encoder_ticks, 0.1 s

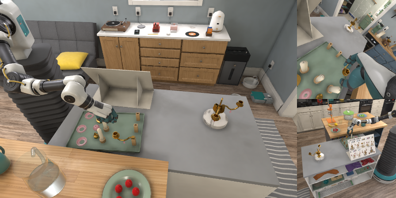R joints 24 54 67 54 -64 -8, 478 -639 157, -2 1 -100, 98 -21 -2, 42, tips 15 18 124, 24 75 126, 6 75 125, -10 40 66, -22 39 60. Torso joints 462. Base. Camera 560 -1226 798, 16 72 -68, 97 -25 -3
2326,2667,2805,2658,1319,1959,42,15,18,124,24,75,126,6,75,125,-10,40,66,-22,39,60,462,0,0,2048

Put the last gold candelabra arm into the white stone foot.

2349,2634,2779,2550,1333,2070,42,15,18,124,24,75,126,6,76,125,-10,40,66,-21,39,59,462,0,0,2048
